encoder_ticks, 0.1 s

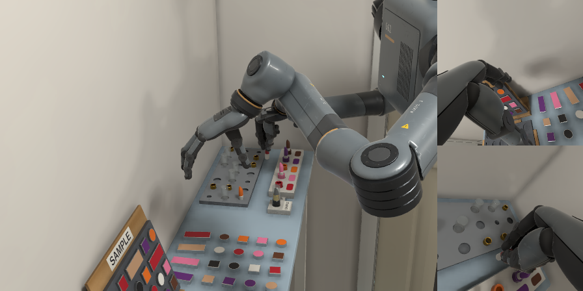R joints -29 26 -6 124 -15 -83 79, 348 -423 75, 0 0 -100, 40 -92 0, 0, tips 17 39 123, 24 53 124, 6 57 124, -13 40 62. L joints 49 54 -58 131 34 -90 79, 514 76 273, 0 0 -100, -100 0 0, 96, tips 17 13 122, 29 -106 123, 6 -107 125, -18 -107 121. Torso joints 823. Base. Camera 552 1168 821, -4 -91 -42, -100 6 -4
1713,2342,1974,3459,1875,1104,2950,0,17,39,123,24,53,124,6,57,124,-13,40,62,2603,2663,1390,3542,2432,1026,2947,96,17,13,122,29,-106,123,6,-107,125,-18,-107,121,823,0,0,2048

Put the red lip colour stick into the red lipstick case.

1717,2309,1889,3489,1800,1050,2984,0,18,49,120,24,49,122,6,51,121,-13,40,59,2602,2664,1391,3544,2433,1026,2947,96,17,13,122,29,-106,123,6,-107,125,-18,-107,121,822,0,0,2048
